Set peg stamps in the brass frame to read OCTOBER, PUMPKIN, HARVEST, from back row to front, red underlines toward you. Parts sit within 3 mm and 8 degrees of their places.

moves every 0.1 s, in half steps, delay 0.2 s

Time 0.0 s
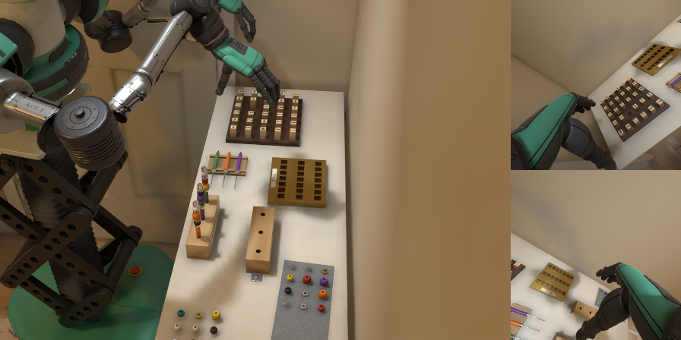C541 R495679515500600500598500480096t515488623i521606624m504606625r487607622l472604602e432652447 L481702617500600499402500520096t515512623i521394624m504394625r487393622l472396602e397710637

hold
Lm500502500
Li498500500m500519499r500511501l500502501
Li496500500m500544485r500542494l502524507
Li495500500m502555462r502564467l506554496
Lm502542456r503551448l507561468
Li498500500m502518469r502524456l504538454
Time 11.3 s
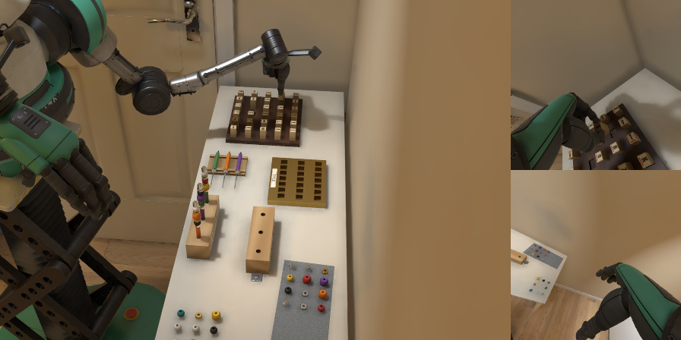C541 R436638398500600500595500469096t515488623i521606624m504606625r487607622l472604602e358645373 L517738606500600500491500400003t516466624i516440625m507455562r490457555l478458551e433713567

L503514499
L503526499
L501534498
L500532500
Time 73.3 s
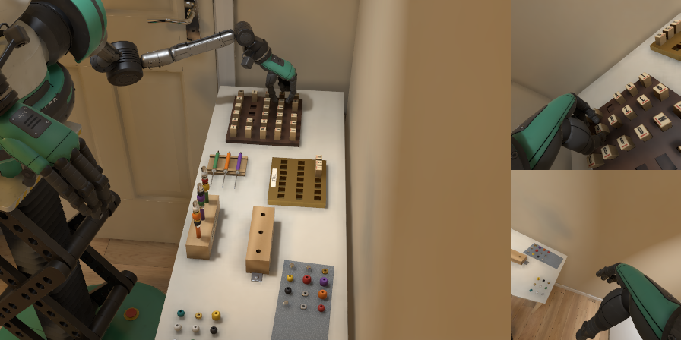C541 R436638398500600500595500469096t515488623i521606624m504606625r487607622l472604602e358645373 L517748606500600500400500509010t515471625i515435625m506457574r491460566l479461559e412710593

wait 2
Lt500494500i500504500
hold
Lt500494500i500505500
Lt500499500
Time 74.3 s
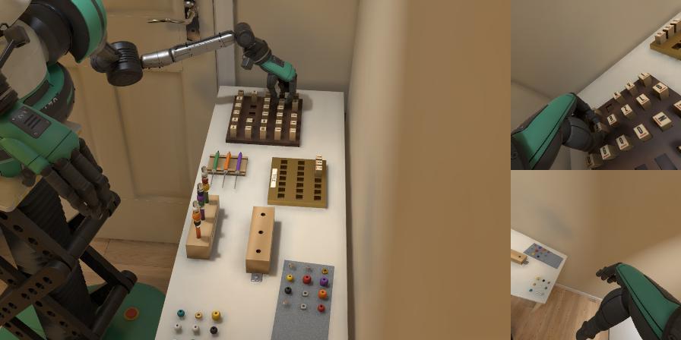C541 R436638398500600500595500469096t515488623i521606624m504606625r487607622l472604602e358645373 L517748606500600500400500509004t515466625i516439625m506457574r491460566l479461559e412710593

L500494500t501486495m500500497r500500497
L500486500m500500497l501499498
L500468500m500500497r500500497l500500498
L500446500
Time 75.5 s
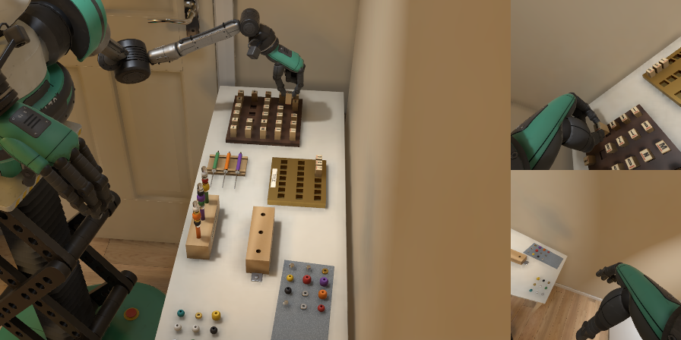C541 R436638398500600500595500469096t515488623i521606624m504606625r487607622l472604602e358645373 L523731584500600501400500509003t515465624i516439625m507456564r490458557l478459552e420709591

L534500375498500499500
L534502375
L534504375
L533508377
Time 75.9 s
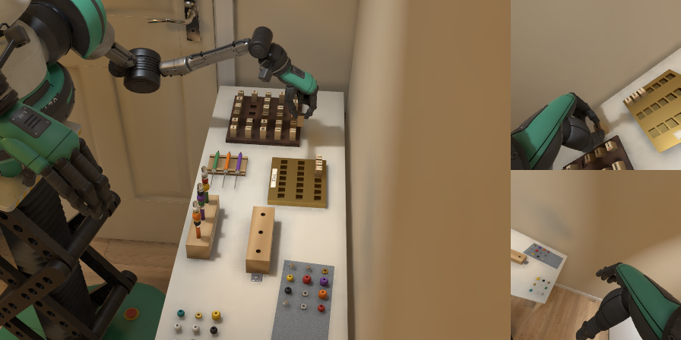C541 R436638398500600500595500469096t515488623i521606624m504606625r487607622l472604602e358645373 L530730558500600500400500509003t515465624i516439625m507455563r490457556l478458551e430710580

L530514389
L524524409
L516528437
L508528465
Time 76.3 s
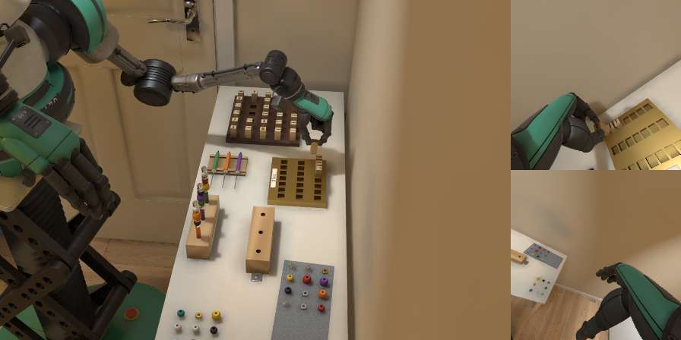C541 R436638398500600500595500469096t515488623i521606624m504606625r487607622l472604602e358645373 L536733534500600500400500509003t515465624i516439625m507455563r490457556l478458551e438710567

L503520488
hold
hold
hold
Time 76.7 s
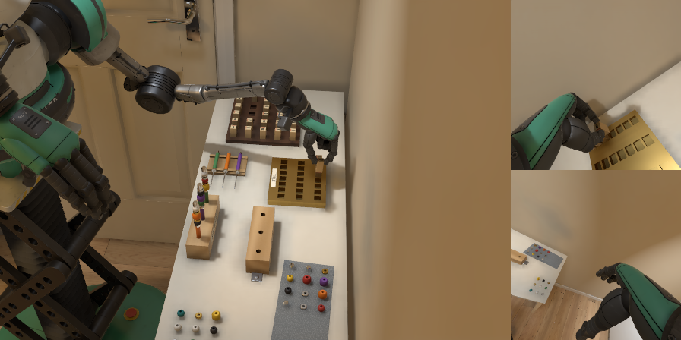C541 R436638398500600500595500469096t515488623i521606624m504606625r487607622l472604602e358645373 L538737528500600500400500509003t515465624i516439625m507455563r490457556l478458551e438711564

L499508502
L496518502499500497500
L497526501
L499528502499500497500
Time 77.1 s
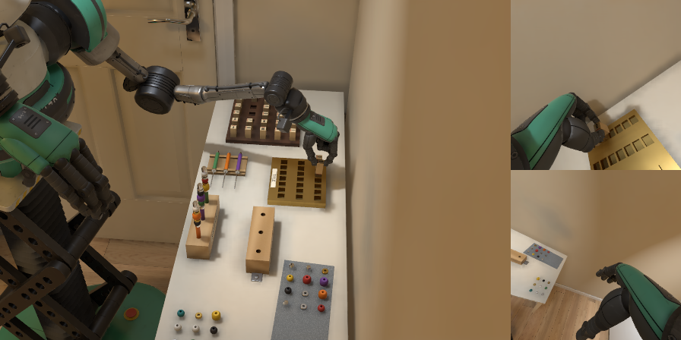C541 R436638398500600500595500469096t515488623i521606624m504606625r487607622l472604602e358645373 L538739528501600500400501509003t515465624i516439625m507455563r490457556l478458551e437711565

L500526500
L500522500
L500516500
L500514500
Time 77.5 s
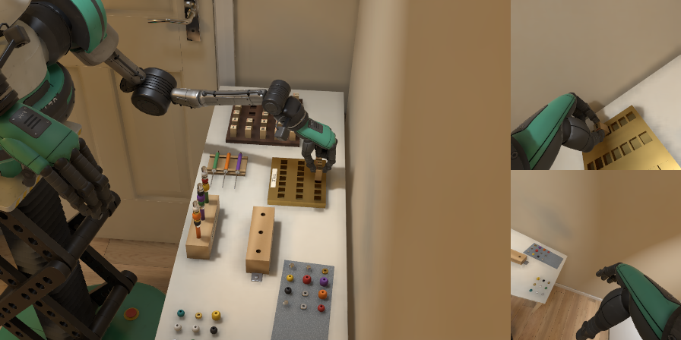C541 R436638398500600500595500469096t515488623i521606624m504606625r487607622l472604602e358645373 L538745528502600500400502509003t515465624i516439625m507455563r490457556l478458551e436712565

hold
hold
hold
hold
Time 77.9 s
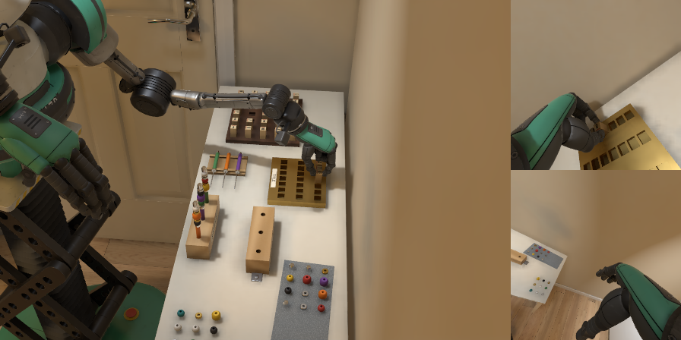C541 R436638398500600500595500469096t515488623i521606624m504606625r487607622l472604602e358645373 L538746528502600500400502509003t515465624i516439625m507455563r490457556l478458551e435712564

L499502502t501490497i502510497
L499506502t500497499i500503499
L500508500t500501500i500499500
L500506500t500501500i500499500
Lt500502500i500498500
Lt500502500i500498500
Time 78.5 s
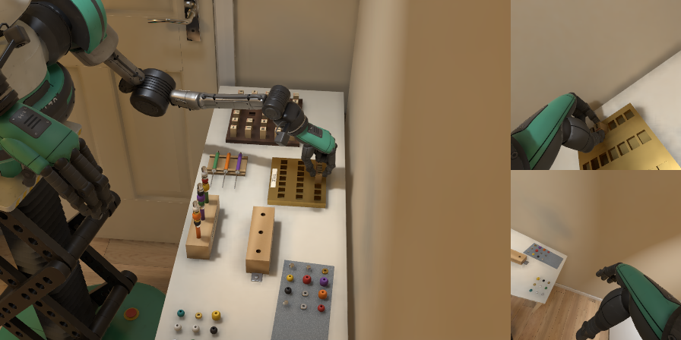C541 R436638398500600500595500469096t515488623i521606624m504606625r487607622l472604602e358645373 L538748528502600500400502509006t515467624i515438625m507455563r490457556l478458551e435713564

Lt500504500i499496500
L500496500t500505500i500497500m500500502r500501502l500501501
L500482500501500503500i500498500m500502507r501503503l501502505
L499466502t500503500m500501504r500502506l500501503
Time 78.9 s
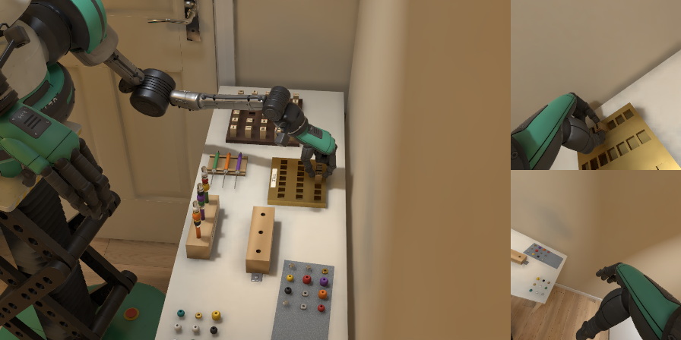C541 R436638398500600500595500469096t515488623i521606624m504606625r487607622l472604602e358645373 L538748528502600500400502509010t515470624i515435625m507455563r490457556l478458551e435713564

L490454515501500503500m500501506r500501504l501501505
L480454535m500500505r500500503l501501504
L465466563m500500505r500500502
L453480586m500500503r500500502l500501502
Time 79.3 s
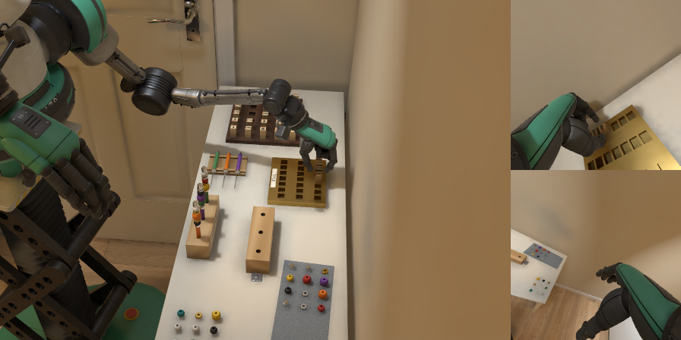C541 R436638398500600500595500469096t515488623i521606624m504606625r487607622l472604602e358645373 L536741530500600500400500509014t515473624i515433625m507456569r490460561l478460556e435712567

L447490599r500500502
L446496601m499500501r500500502l500500501
L447500599r500500502
L446502596m500500501
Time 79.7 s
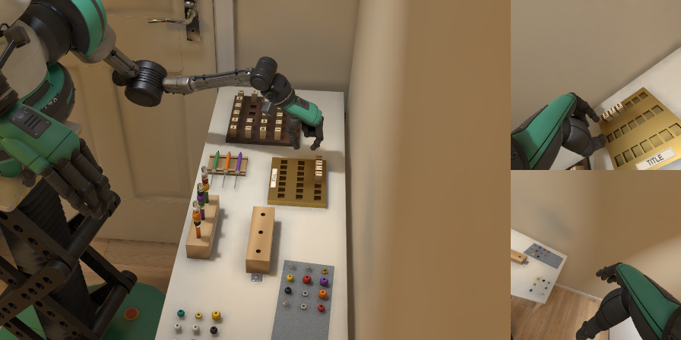C541 R436638398500600500595500469096t515488623i521606624m504606625r487607622l472604602e358645373 L527737547500600500400500509014t515473624i515433625m507457573r490460564l478461559e425713580

L451508589i499499500
L458516578
L472522551
L486522526
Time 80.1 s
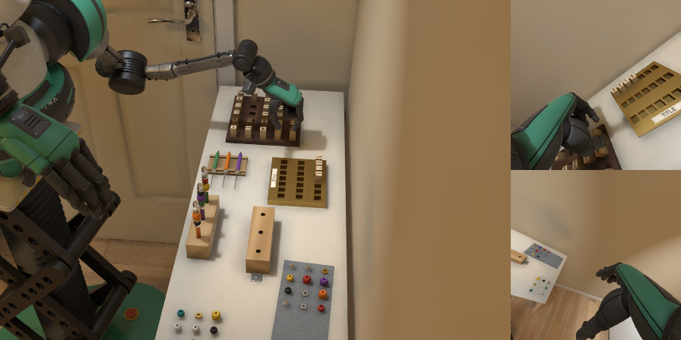C541 R436638398500600500595500469096t515488623i521606624m504606625r487607622l472604602e358645373 L517738566500600500400500509014t515473624i515433625m506457574r490460565l478461559e412712590

L496514510
hold
hold
hold
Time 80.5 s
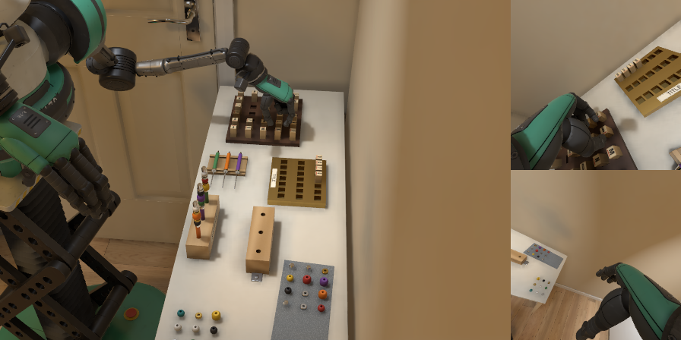C541 R436638398500600500595500469096t515488623i521606624m504606625r487607622l472604602e358645373 L514742572500600500400500509014t515473624i515432625m507457574r490460565l478461559e409712591

L500508500
L499514502500502500500
L497520501
L500518500
L500518500
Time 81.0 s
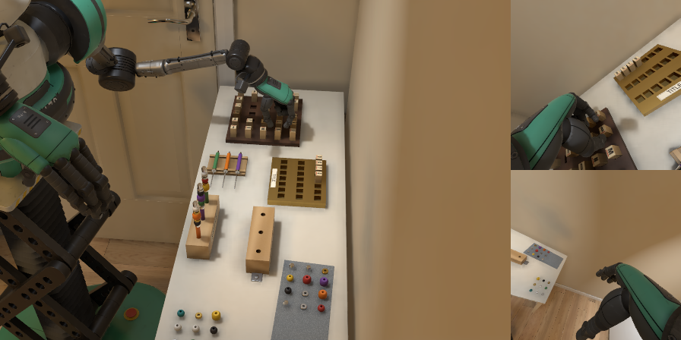C541 R436638398500600500595500469096t515488623i521606624m504606625r487607622l472604602e358645373 L514744572500600500400500510014t515473624i515432625m507457574r490460565l478461559e408712591

L500512500
L500508500
L500504500
L500502500
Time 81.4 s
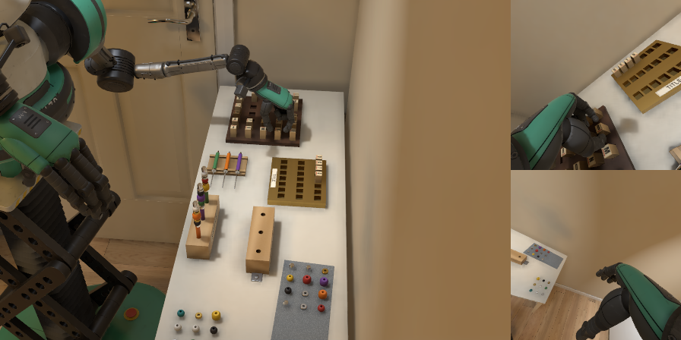C541 R436638398500600500595500469096t515488623i521606624m504606625r487607622l472604602e358645373 L514747572500600500400500510014t515473624i515432625m507457574r490460565l478461559e408713590

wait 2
Lt500498500i500502500
Lt500495500i500504500
hold
Lt500496500i500504500
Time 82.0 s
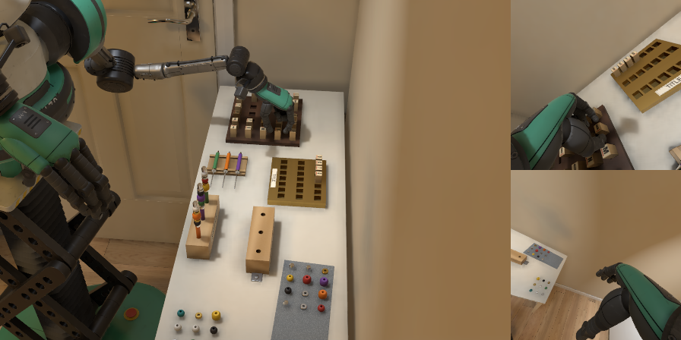C541 R436638398500600500595500469096t515488623i521606624m504606625r487607622l472604602e358645373 L514748572500600500400500510013t515473624i515433625m507457574r490460565l478461559e408713590

Lt500496500i500504500
Li500504500
Lt500496500i501505500
Lt500498499i500502499
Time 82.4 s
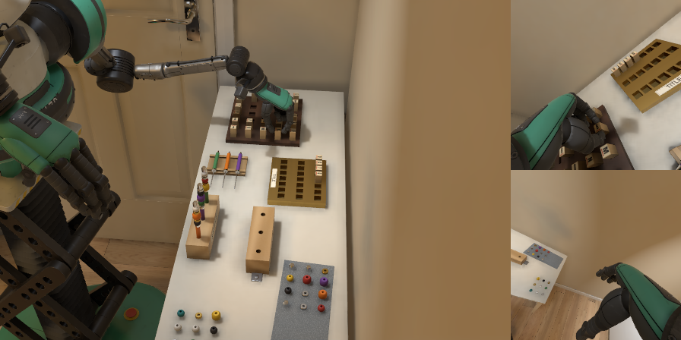C541 R436638398500600500595500469096t515488623i521606624m504606625r487607622l472604602e358645373 L514748572500600500400500510005t515467624i515438625m507457574r490460565l478461559e408713590

Lt501493498i501507498m500500498r500499499l501500499
Lt501488496i502512496m500500497r500500497l501500497
L500498500t501486496i502513496
L500490500i502513496m500500497r500500497
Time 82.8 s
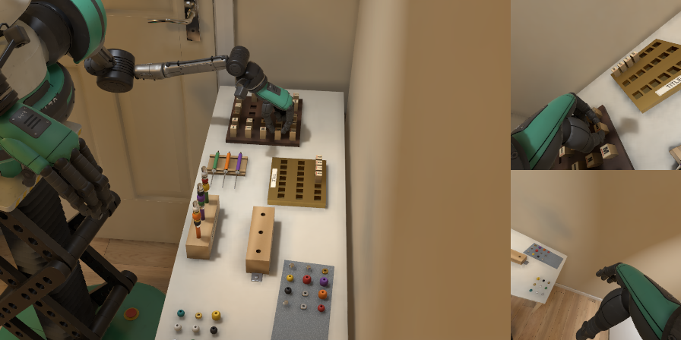C541 R436638398500600500595500469096t515488623i521606624m504606625r487607622l472604602e358645373 L514748572500600500400500510004t515466624i515439625m507456573r490460565l479461559e408713590

L500476500m500500497r500500497l501500498
L500454500m500500497l501499498
L503436495m500500497r500500497l500499498
L513438472m500500497l500500498
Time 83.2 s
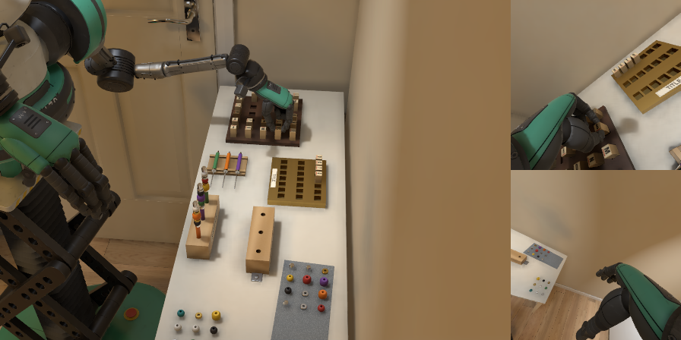C541 R436638398500600500595500469096t515488623i521606624m504606625r487607622l472604602e358645373 L514745572500600500400500510003t515466624i516440625m507456570r490460561l479461556e408712591

L524454447i502513495m500500497r500499497l500500498
L538474420e557506465
L546486404m500500497l500499498
L550496394
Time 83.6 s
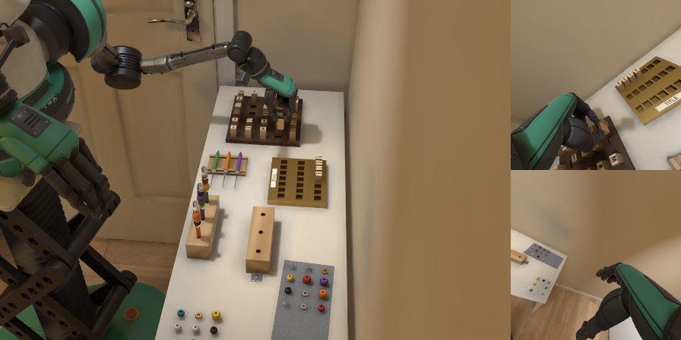C541 R436638398500600500595500469096t515488623i521606624m504606625r487607622l472604602e358645373 L517734565500600500400500510003t515466624i516440625m507456566r490460558l479460553e417711588

L550498394m500499498r499499499
L550502394498498499500
L549502396i502513496r500499499l500499499
L545510403
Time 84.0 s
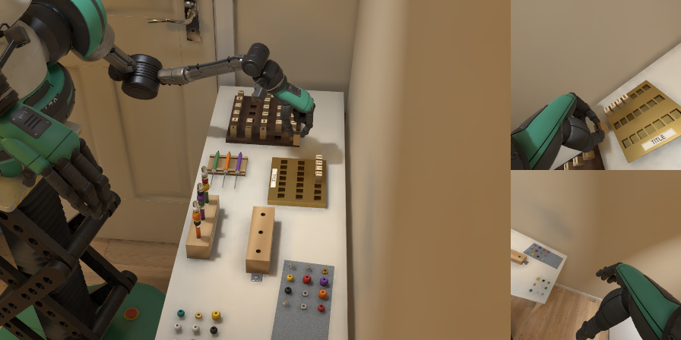C541 R436638398500600500595500469096t515488623i521606624m504606625r487607622l472604602e358645373 L527733544499600500400499510003t515466624i516440625m507456563r490459557l478459552e431712576

L539516416
L526522443t502486495r499499499
L514522471
L504516490
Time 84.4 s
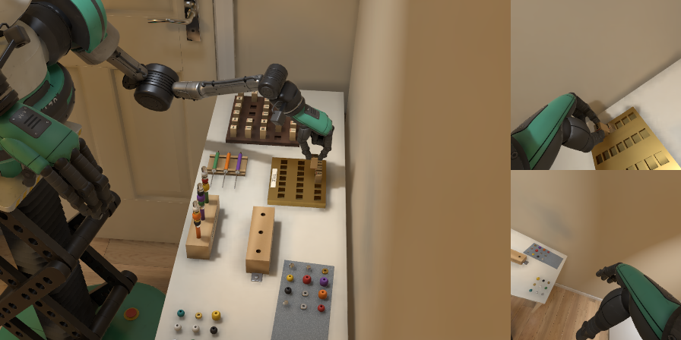C541 R436638398500600500595500469096t515488623i521606624m504606625r487607622l472604602e358645373 L536735525500600500400500509003t515466624i516440625m507455563r490458556l478458551e439710564

hold
L500500500500500500500
hold
hold
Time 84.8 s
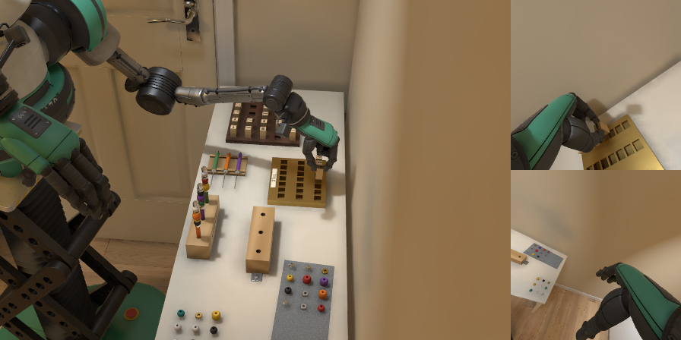C541 R436638398500600500595500469096t515488623i521606624m504606625r487607622l472604602e358645373 L537737522500600500400500509003t515465624i515439625m507455563r489457556l478458551e439710563

L499508502
L499518502
L499526502
L500528500
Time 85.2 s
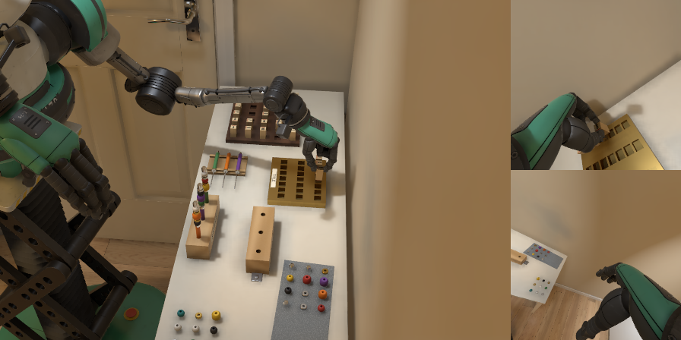C541 R436638398500600500595500469096t515488623i521606624m504606625r487607622l472604602e358645373 L537739523500600500400500509003t515465624i515439625m507455563r489457556l478458551e439711563

L500526500
L500522500
L500516500499500497500
L500514500
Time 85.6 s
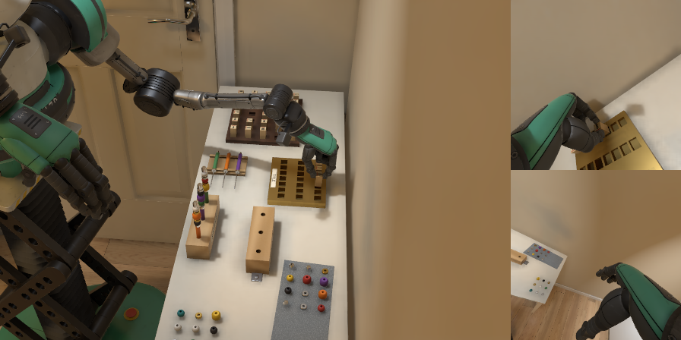C541 R436638398500600500595500469096t515488623i521606624m504606625r487607622l472604602e358645373 L537744523500600500400500509003t515465624i515439625m507455563r489457556l478458551e438711563

hold
hold
hold
L500504500t501494498i501507498
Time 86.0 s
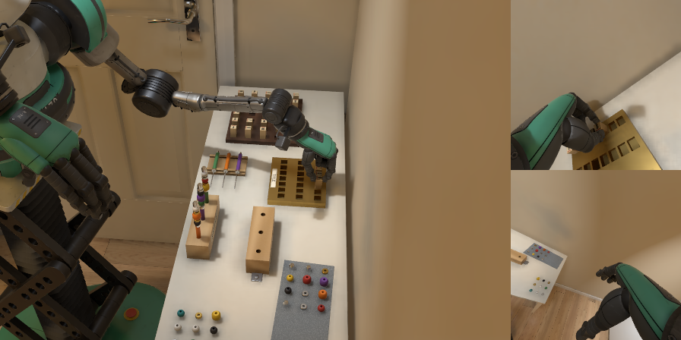C541 R436638398500600500595500469096t515488623i521606624m504606625r487607622l472604602e358645373 L537746522501600500400501509003t515465624i515439625m507455563r489457556l478458551e437712563

L499506502t500501500i500501500
L499508502i500499500
L500506500t500501500i500498500
Lt500501500i500498500
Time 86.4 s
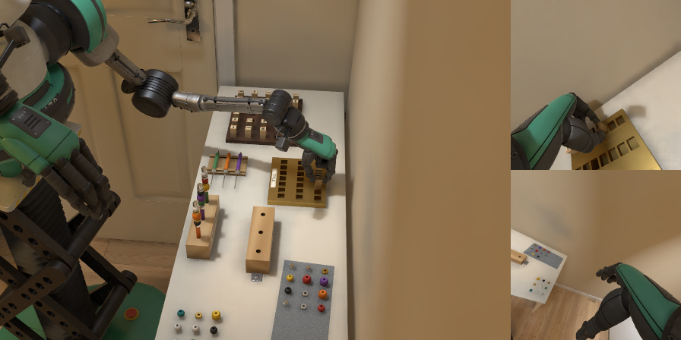C541 R436638398500600500595500469096t515488623i521606624m504606625r487607622l472604602e358645373 L537747523501600500400501509005t515467624i515438626m507455563r489457556l478458551e437712563

Lt500502500i499497500
L500498500t500505500i499496500m500502503r500501504l500501503
L500494500i500497500m500503504
L500482500m499501507r500502507l501502506
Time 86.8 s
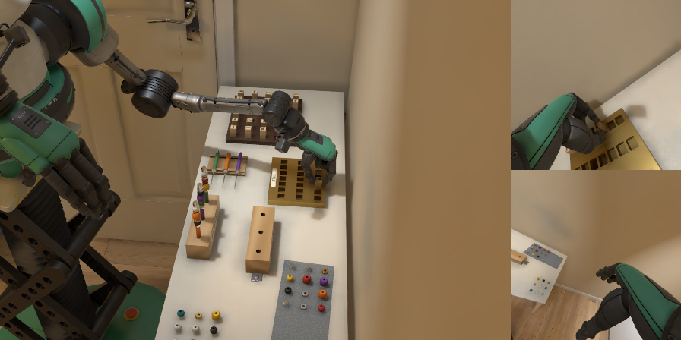C541 R436638398500600500595500469096t515488623i521606624m504606625r487607622l472604602e358645373 L537748523501600500400501509009t515469624i515435626m507456564r490458556l478458551e437712563

L500468504501500503500r500501504l500501503
L498452518m500500503l500500503
L495442537m500500502r500500502l500500502
L491450575m500500502
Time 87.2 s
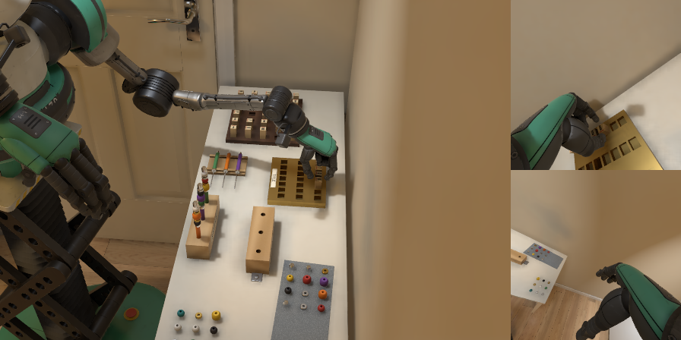C541 R436638398500600500595500469096t515488623i521606624m504606625r487607622l472604602e358645373 L537742524500600500400500509012t515472624i515433626m506457570r490459562l478460556e438711563

L488466606m500500502r500500502
L487482626500500500500m500500502r500500502l501500501
L487490629
L486496628m500499502l501500501
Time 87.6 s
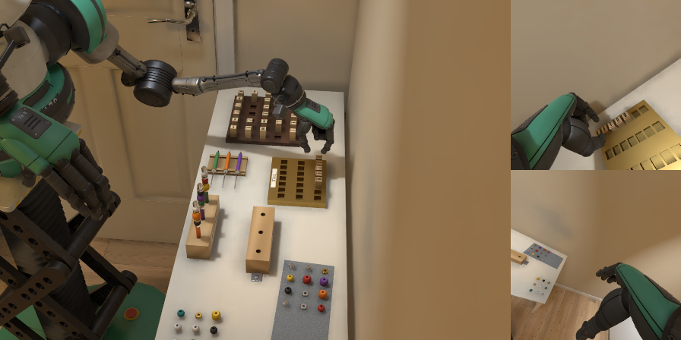C541 R436638398500600500595500469096t515488623i521606624m504606625r487607622l472604602e358645373 L535734543500600500400500509012t515472624i515433626m506458572r490460565l478460558e435710575

L486496628r500500501
L486498628l500501501
L487498629
L486500628
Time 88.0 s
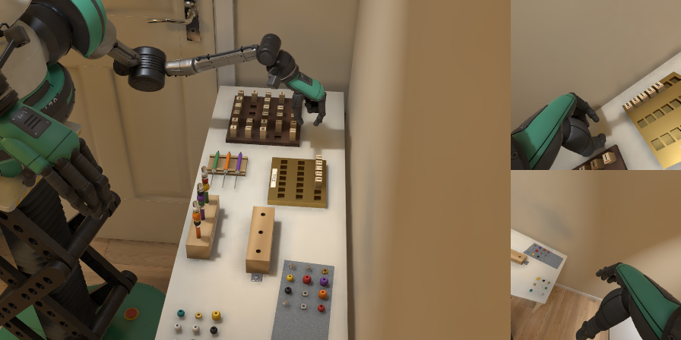C541 R436638398500600500595500469096t515488623i521606624m504606625r487607622l472604602e358645373 L532734569500600500400500509013t515472624i515433626m506457574r490460566l479461559e428707587

L486500628
L487506626
L487512622501500498500
L487522603
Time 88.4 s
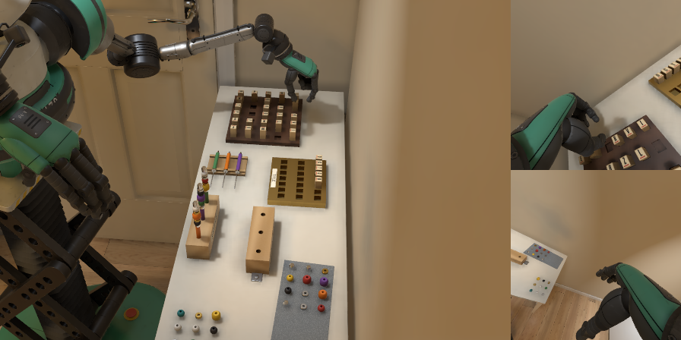C541 R436638398500600500595500469096t515488623i521606624m504606625r487607622l472604602e358645373 L529734596500600499400500509013t515472624i515433626m506457574r490460566l478461560e423703596

L490528579
L493530548
L498526522
L500516507
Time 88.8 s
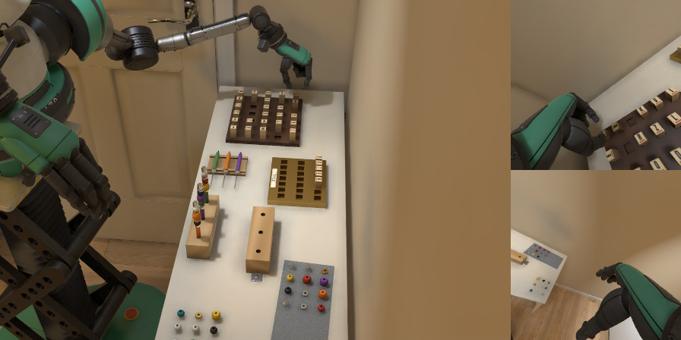C541 R436638398500600500595500469096t515488623i521606624m504606625r487607622l472604602e358645373 L527740613500600499400500509013t515472624i515433626m506457574r490460566l478461560e422701599

hold
hold
hold
L501508498
L502516497
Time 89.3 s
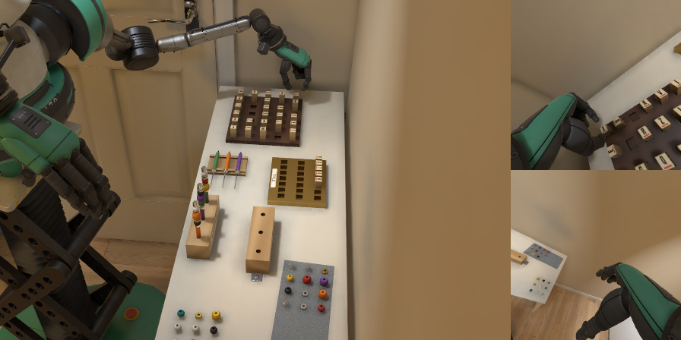C541 R436638398500600500595500469096t515488623i521606624m504606625r487607622l472604602e358645373 L528742613500600500400500509013t515472624i515433626m506457574r490460566l478461560e422701599

L501522498
L500520500
L500518500
L500514500
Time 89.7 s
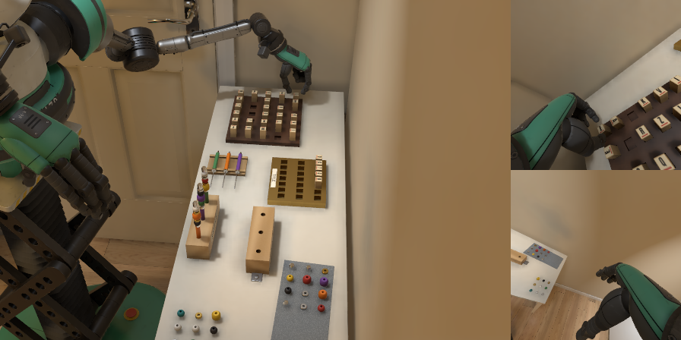C541 R436638398500600500595500469096t515488623i521606624m504606625r487607622l472604602e358645373 L528746613500600500400500509013t515472624i515433626m506457574r490460566l478461560e422702598

L500508500
L500504500
hold
hold
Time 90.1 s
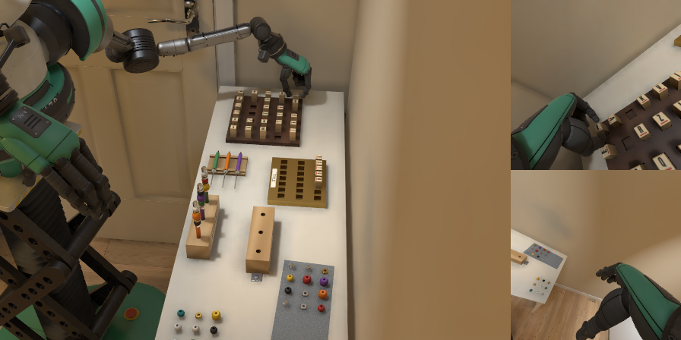C541 R436638398500600500595500469096t515488623i521606624m504606625r487607622l472604602e358645373 L528748613500600500400500509013t515472624i515433626m506457574r490460566l478461560e423702597

hold
Lt500496501i500506500
hold
Lt500495500i500507500
Lt500494500i501507500
Lt500494500i501507500
